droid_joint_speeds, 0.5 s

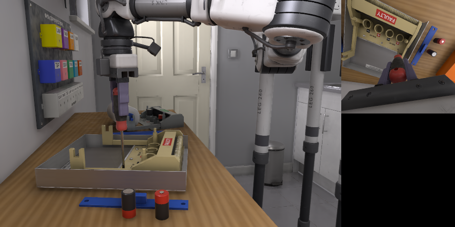R joints -52 98 80 114 78 96 113, 675 -46 171, -1 0 -100, -6 100 0, 31. Torso joints 673. Base. Camera 861 564 278, -45 -87 -19, -89 46 -1

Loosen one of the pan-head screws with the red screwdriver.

[-0.03, 0.17, 0.10, 0.00, -0.11, -0.15, -1.88, 0.81, 0.000, 0.000, 0.000, 0.000]
